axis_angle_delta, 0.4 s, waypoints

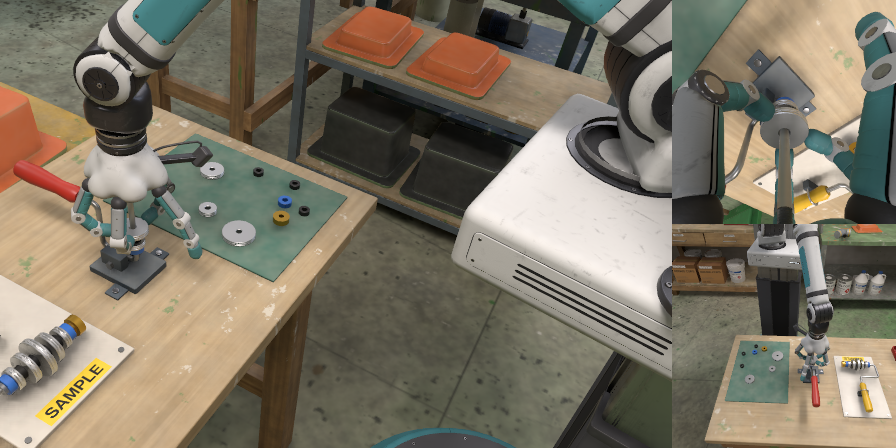R 589 274 79, 0 0 -100, 0 100 0, 37, tips 0 -26 132, 89 -29 145, 16 22 132, -15 21 132, -95 -31 143. Base. Camera 27 708 709, 37 -66 -65, -81 -57 12

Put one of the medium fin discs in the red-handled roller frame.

position: 0.0 0.0 -0.3; rotation: 0.03 -0.24 0.97 0.3; gripper: 2.2; thumb: 0.0 0.2 -0.2; index: 0.0 0.0 0.0; middle: -0.1 -0.3 -0.1; ring: 0.1 -0.2 -0.1; little: -0.3 -0.1 -0.2
base: 0.0 0.0 0.0
